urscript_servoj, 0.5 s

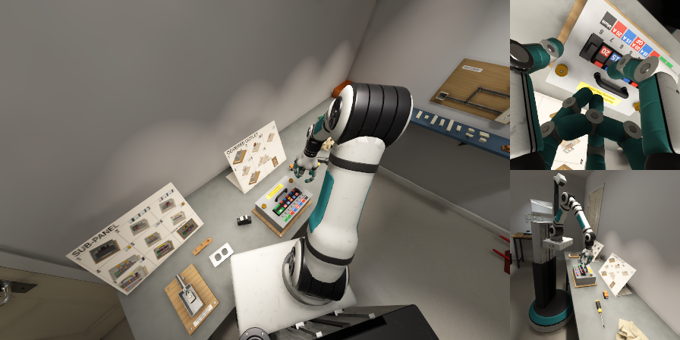R joints 26 24 113 4 49 -131, 477 -184 231, -7 10 -99, -20 97 11, 48, tips 0 -64 147, 33 -11 147, -13 -17 93, -5 9 147, -10 -4 147. Torso joints 830. Base. Camera 17 168 921, 62 -15 -77, -23 -97 0
servoj([0.4495, 0.4198, 1.9801, 0.0765, 0.8513, -2.2778])
rq_move(178)
set_thumb([0.000, -0.064, 0.147])
set_index([0.033, -0.011, 0.147])
set_middle([-0.013, -0.017, 0.093])
set_ring([-0.005, 0.009, 0.147])
set_little([-0.010, -0.004, 0.147])
set_torso([0.830])
set_base([0.000, 0.000, 0.0000])

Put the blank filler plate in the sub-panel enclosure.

halt
